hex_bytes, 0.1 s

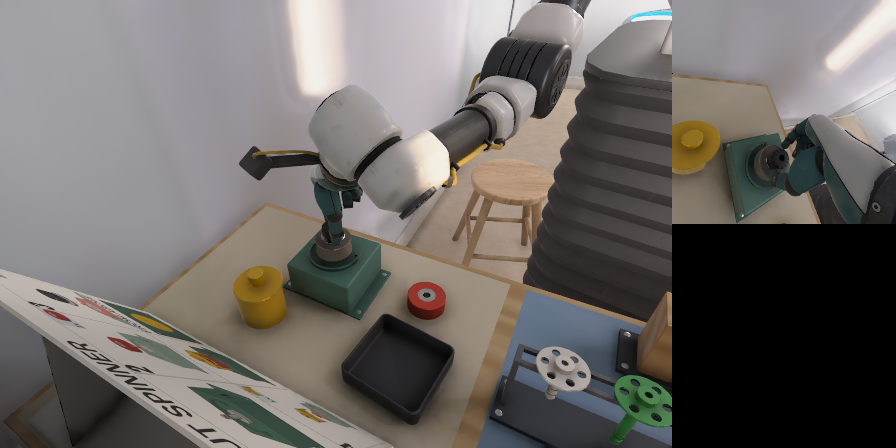R -34 370 471, 0 100 0, -22 0 98, 23, tips 15 21 124, 15 73 125, 7 44 74, -10 40 66, -21 39 60. Base. Camera 486, -5 61 79, 100 8 0

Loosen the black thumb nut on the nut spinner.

8008008008007FE7F4D5380181F8008007E2800800800800800800800800800800800800800
